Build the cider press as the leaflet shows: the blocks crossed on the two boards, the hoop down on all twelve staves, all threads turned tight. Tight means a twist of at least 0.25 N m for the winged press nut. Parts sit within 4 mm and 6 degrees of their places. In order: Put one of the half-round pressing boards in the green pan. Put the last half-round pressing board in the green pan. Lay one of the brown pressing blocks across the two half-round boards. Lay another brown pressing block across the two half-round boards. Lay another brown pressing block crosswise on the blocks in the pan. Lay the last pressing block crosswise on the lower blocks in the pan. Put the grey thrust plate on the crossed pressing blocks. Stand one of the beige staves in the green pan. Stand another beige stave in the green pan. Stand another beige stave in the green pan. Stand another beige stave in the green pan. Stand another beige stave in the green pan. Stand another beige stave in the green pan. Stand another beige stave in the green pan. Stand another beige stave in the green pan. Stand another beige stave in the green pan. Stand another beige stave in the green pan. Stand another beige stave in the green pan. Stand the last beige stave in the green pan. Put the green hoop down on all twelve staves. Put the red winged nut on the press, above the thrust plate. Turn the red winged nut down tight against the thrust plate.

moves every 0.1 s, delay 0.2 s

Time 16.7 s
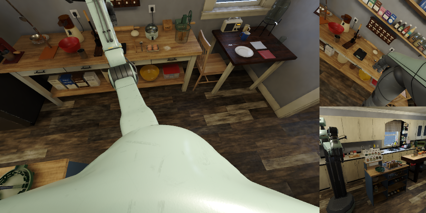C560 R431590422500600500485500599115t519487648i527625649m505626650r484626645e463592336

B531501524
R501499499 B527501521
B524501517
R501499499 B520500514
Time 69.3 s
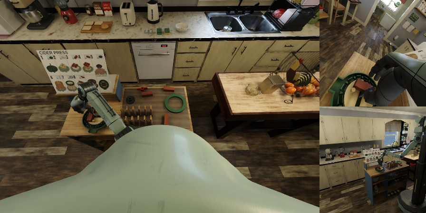C560 R374683346500600497401501512042t519526648i530586650m508587649r487549579e462647288

Rt500471501i498527501m499525502r498513546
Rt500468499i497531498m498533500r497547563
Rt501476497m497526499r496575549
Ri499512497m498516498r499566521
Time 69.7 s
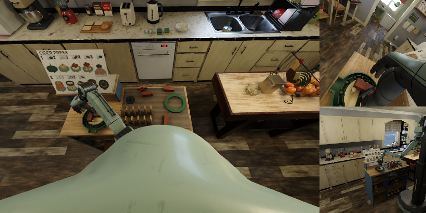C560 R374683346500600497401501511082t519505651i529609652m508604652r486550611e462647288

hold
Rr501513498
R502500500500501500500t500501500i500501500m500499500r500503499
R513498501499504500500m500499500
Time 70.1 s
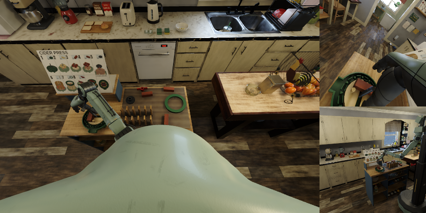C560 R374683346500600497401501511115t520487648i528623650m505625650r484623646e462647288

R527497501498508501500
R540498500497512501500
R550500500497515501500
R553502501497516501500
